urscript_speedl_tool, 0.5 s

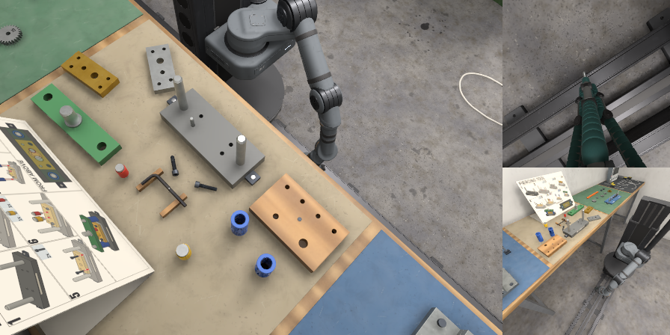R 222 1504 551, -41 89 -18, -76 -23 60, 10. Base. Camera 1564, 4 92 39, 100 -5 0

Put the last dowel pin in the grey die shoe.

speedl(in_tool([0.027, 0.015, -0.063, 0.00, 0.00, 0.00]), a=5)
rq_move(255)
set_base([0.000, 0.000, 0.000])
